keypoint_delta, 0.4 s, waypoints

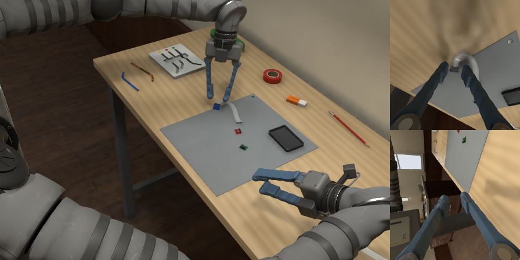R 170 701 637, -66 41 63, 45 89 -11, 26. L 90 761 1040, -6 97 -24, 97 0 -25, 30. Camera 799, 2 66 75, 100 -3 0

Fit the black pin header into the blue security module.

R499499500501502500501502499 L500519500496501501504501499
